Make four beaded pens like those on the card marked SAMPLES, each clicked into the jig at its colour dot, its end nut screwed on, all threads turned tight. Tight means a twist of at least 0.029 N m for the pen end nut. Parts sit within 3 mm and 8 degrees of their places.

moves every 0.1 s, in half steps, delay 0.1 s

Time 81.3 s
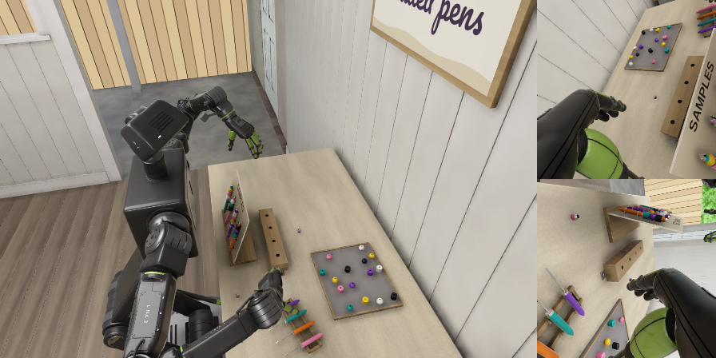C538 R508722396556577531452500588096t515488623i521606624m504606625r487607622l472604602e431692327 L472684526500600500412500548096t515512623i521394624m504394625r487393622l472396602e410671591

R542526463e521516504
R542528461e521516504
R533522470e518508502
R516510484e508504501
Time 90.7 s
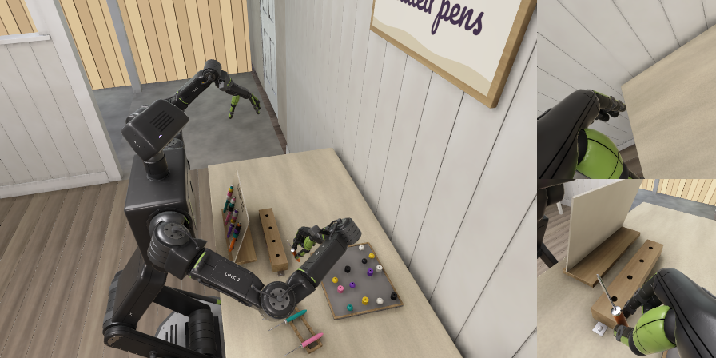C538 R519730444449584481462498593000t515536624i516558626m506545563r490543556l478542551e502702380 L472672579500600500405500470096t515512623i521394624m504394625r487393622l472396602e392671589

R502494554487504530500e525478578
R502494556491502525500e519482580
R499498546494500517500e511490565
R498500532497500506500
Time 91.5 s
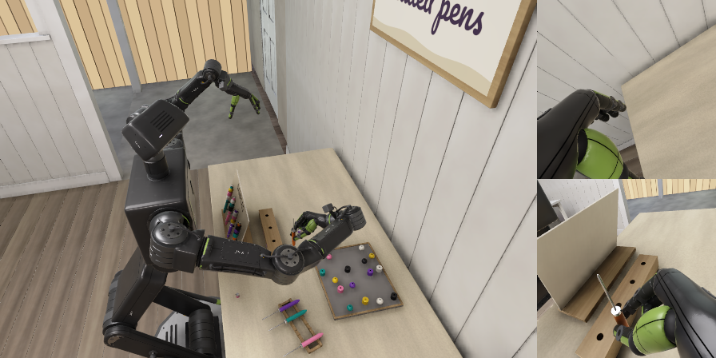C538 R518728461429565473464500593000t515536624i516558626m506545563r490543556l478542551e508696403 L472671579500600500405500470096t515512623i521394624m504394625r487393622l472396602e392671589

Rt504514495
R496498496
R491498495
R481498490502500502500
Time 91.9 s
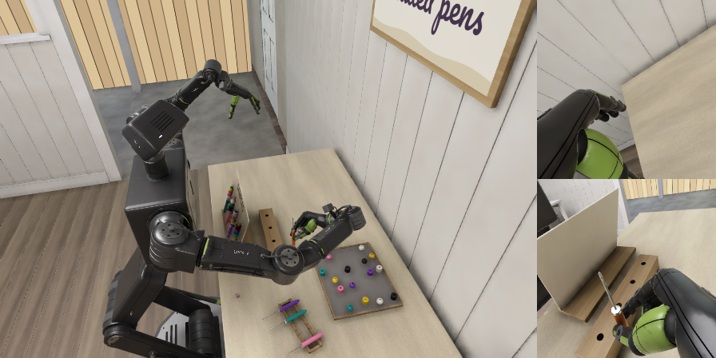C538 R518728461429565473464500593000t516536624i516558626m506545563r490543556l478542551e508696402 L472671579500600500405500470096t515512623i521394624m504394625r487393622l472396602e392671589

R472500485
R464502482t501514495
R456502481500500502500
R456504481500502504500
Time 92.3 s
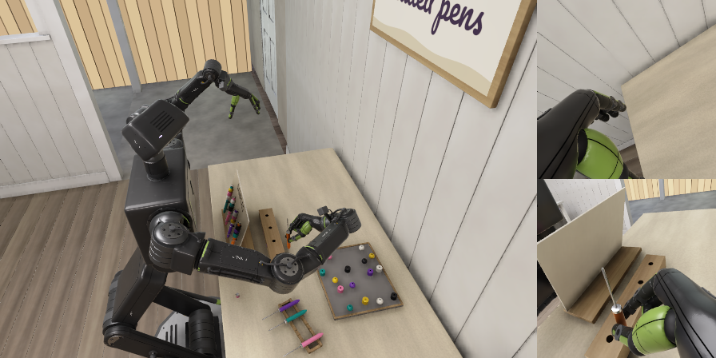C538 R513729459429565473464499593000t517536624i516558626m506545563r490543556l478542551e507698396 L472671579500600500405500470096t515512623i521394624m504394625r487393622l472396602e392671589

R462504484502502504500
R472502487
R483502492
R491502495
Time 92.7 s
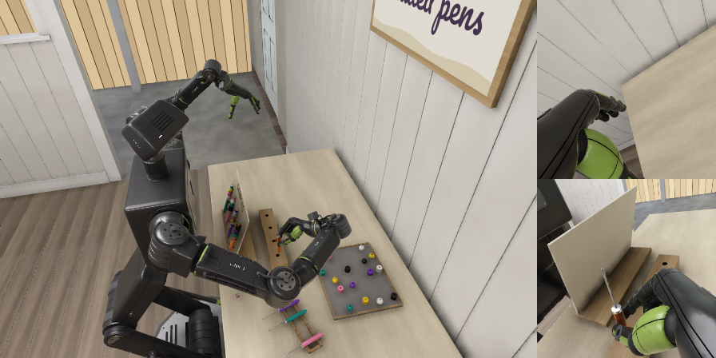C538 R505730456428564474465498594000t517536624i516558626m506545563r490543556l478542551e505701387 L472671579500600500405500470096t515512623i521394624m504394625r487393622l472396602e392671589

R496504496
R498506498
R498512498t500514495
R498514498
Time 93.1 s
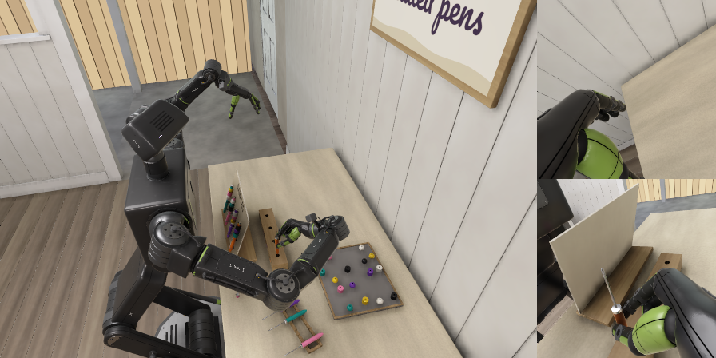C538 R504731455427564474465498594000t517536624i516558626m506545563r490543556l478542551e504702387 L472671579500600500405500470096t515512623i521394624m504394625r487393622l472396602e392671589

R500516496
R500514498
R498512498
R498506498
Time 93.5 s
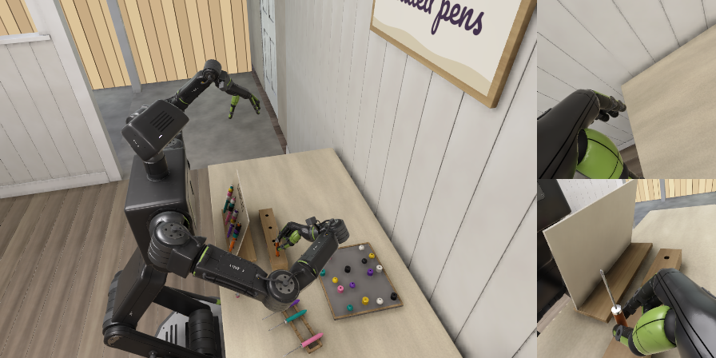C538 R504735455427564474465498594000t516536624i516558626m506545563r490543556l478542551e504704387 L472671579500600500405500470096t515512623i521394624m504394625r487393622l472396602e392671589

hold
hold
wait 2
R498498496
R497498494
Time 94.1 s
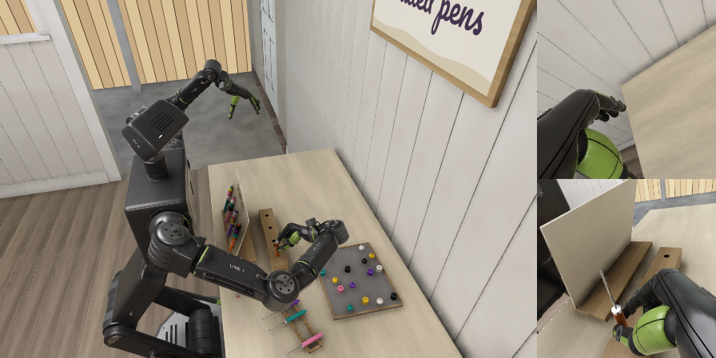C538 R504736455427564474465498594000t516536624i516558626m506545563r490543556l478542551e504704387 L472671579500600500405500470096t515512623i521394624m504394625r487393622l472396602e392671589

hold
hold
R498506496
R500516496t503523491i505476489m500500501r500500501
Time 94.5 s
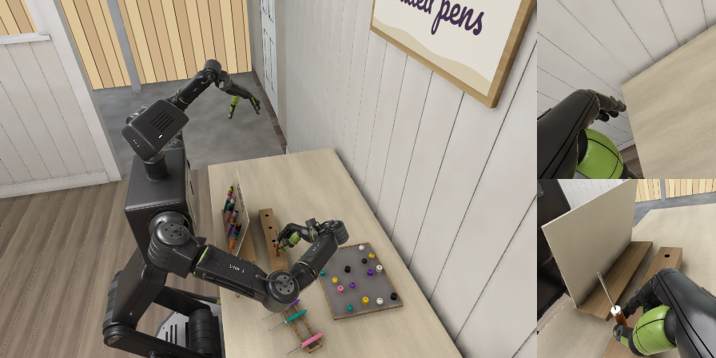C538 R504736455427564474465498594000t515536624i516558626m506545563r490543556l478542551e503704387 L472671579500600500405500470096t515512623i521394624m504394625r487393622l472396602e392671589

R500522496500498498500t504534483i507466480
R498524496t505534483i508465480
R498526496500500498500t504535482m500500499r500500499
R500524496
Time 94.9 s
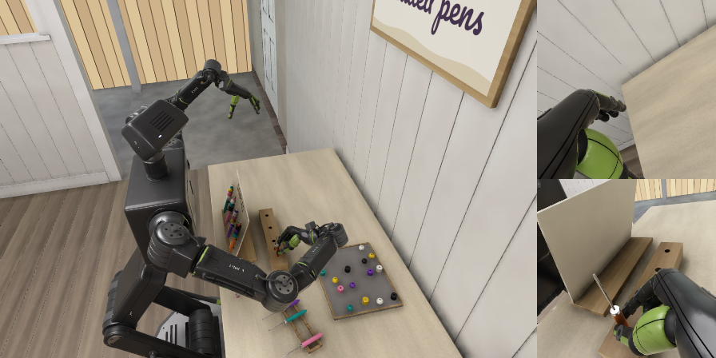C538 R504739455428564474464498593000t516537624i516557625m506545564r490543557l478542551e503705388 L471671579500600500405500470096t515512623i521394624m504394625r487393622l472396602e392671589

R497528494
R497526494
R497516494
R497510494
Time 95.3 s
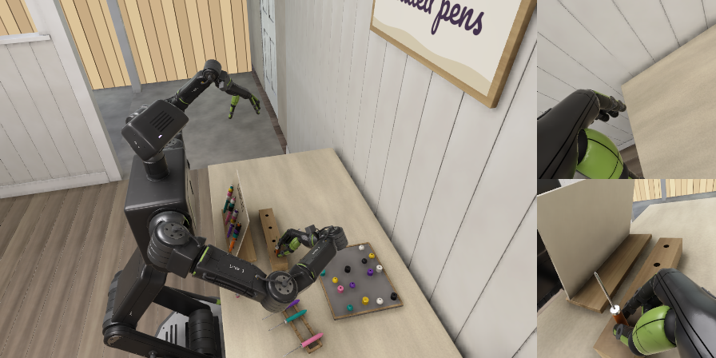C538 R504743455428564474464497593000t516537624i516557625m506545563r490543556l478542551e503706388 L472672579500600500405500470096t515512623i521394624m504394625r487393622l472396602e392671589

hold
hold
R497502494
R497494494
R497494494
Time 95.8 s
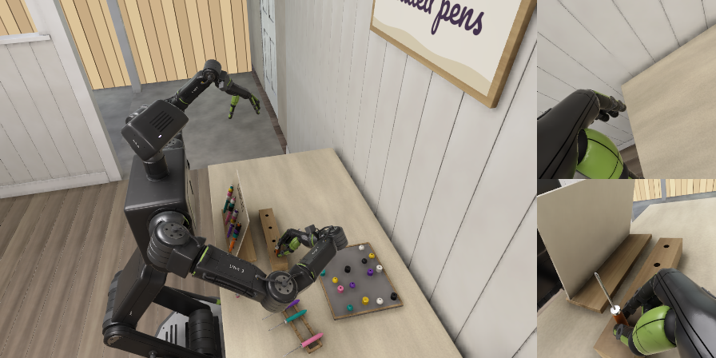C538 R504743455428564474464498593000t515537624i516557625m506545563r490543556l478542551e503706388 L472672579500600500405500470096t515512623i521394624m504394625r487393622l472396602e392671589

hold
hold
Rt504526488i506472486
R500494496t501509497i502490497
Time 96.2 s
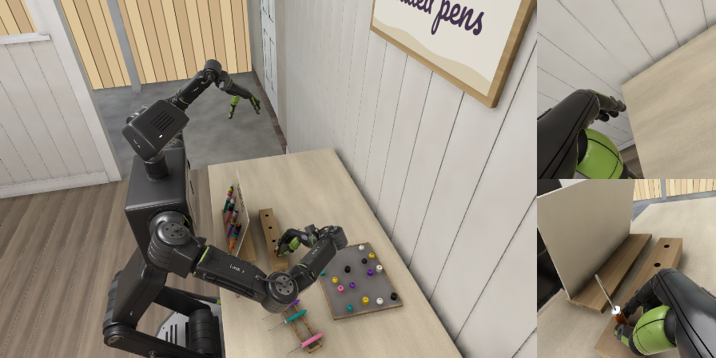C538 R504742455428565474464498593000t514537624i516557626m506545563r490543556l478542551e503706388 L472671579500600500405500470096t515512623i521394624m504394625r487393622l472396602e392671589

Rt500499500i500501500
Rt500497500i500503500
Rt500495500i499504499
Rt501489500i499509499m500499505r500498504l501498502
Rt501491500i499509499m500499504r500499504l500499503
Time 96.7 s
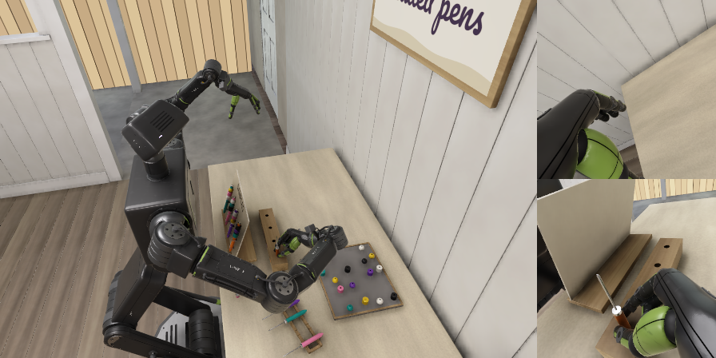C538 R504742455428564474464498593004t514534624i516561626m506545563r490543556l478542551e503706388 L472671579500600500405500470096t515512623i521394624m504394625r487393622l472396602e392671589

R506496501t501495500i500505500m500499508r500498507l501498505
R515490504m500500505l500499503
R527482507i500498500r500500504l501498503
R537476506502500496500m500500502r500500502l501499503
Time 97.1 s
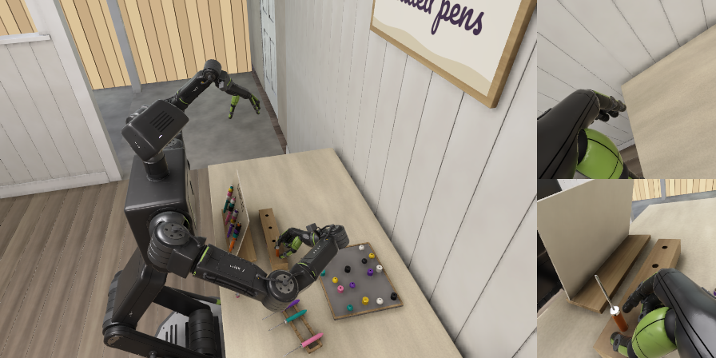C538 R506741455428564474464498593015t515526624i515569625m506543570r490541562l479540556e503705389 L472671579500600500405500470096t515512623i521394624m504394625r487393622l472396602e392671589

R531478490505500489500m500500502r500500502
R519484472508498483500i500499500m500500502r500500502l500500502
R506488461511498475500m500500502r500500502
R499490458513498470500m500500502
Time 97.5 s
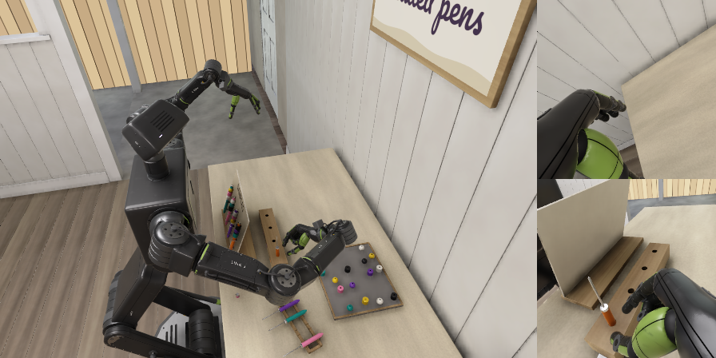C538 R512737454433570476464497593014t515526624i515568625m507543572r490541565l479539559e505702389 L472672579500600500405500470096t515512623i521394624m504394625r487393622l472396602e392671589

R495492458515498468500
R493494458514498466500
R493496458514498466500
R491496457515498468500
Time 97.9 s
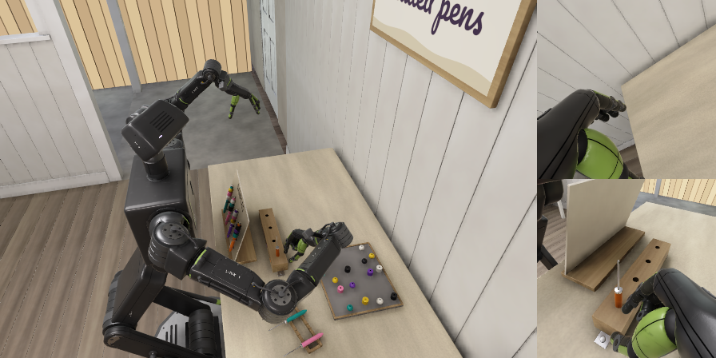C538 R513737445452586483462497592014t515526624i515567625m507543574r490541566l479539559e501699375 L472671579500600500405500470096t515512623i521394624m504394625r487393622l472396602e392671589

R489498457515498468500
R489498457514498466500
R491500457514498466500
R491500457516498468500
